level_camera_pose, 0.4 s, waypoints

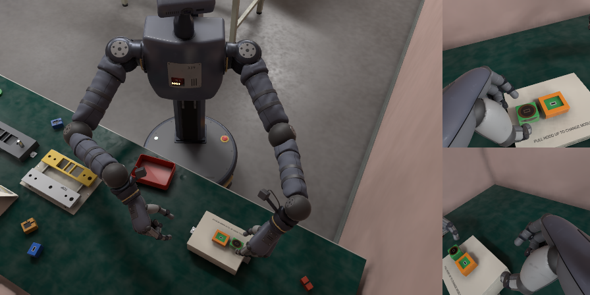R -106 1038 383, 76 65 -2, -3 0 -100, 30, tips 15 15 124, 15 78 125, 6 43 74, -10 40 66, -22 39 60. L 119 1085 353, -44 88 20, 44 1 90, 29, tips 15 -16 124, 15 -77 125, 6 -44 74, -10 -40 66, -21 -39 60. Camera 1198, 4 84 54, 100 -5 0
R473760346576565498497500400030t500500500i500500500m500500500r500500500l500500500 L530771338456588520544501590029t500500500i500500500m500500500r500500500l500500500

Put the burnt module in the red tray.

Ri500499500m500500499 L529771337460588524551500586029i500500499l500499500
